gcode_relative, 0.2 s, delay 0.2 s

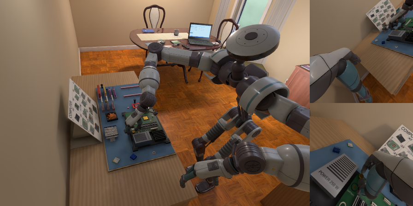R 722 -93 52, -1 -1 -100, 98 22 -1, 9, tips 23 37 134, 27 79 136, 9 54 86. L 557 415 237, 0 1 -100, -94 34 1, 119, tips 22 14 152, 30 -130 154, 6 -130 154. Base. Camera 918 674 949, -31 -72 -63, -94 33 9

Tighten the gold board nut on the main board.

T1 G91 G1 X0.7 Y1.0 Z0.2 A0.0 B-0.2 C8.0 S9.2
T1 M100 (middle) -1.0 0.3 0.8
